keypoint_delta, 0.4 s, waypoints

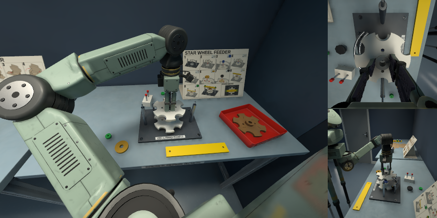R 24 319 369, 0 100 0, 7 0 -100, 36. Base. Head -25 43. Camera 461, 0 69 73, 100 0 0

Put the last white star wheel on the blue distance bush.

R500510500503500464497500536 B500500500
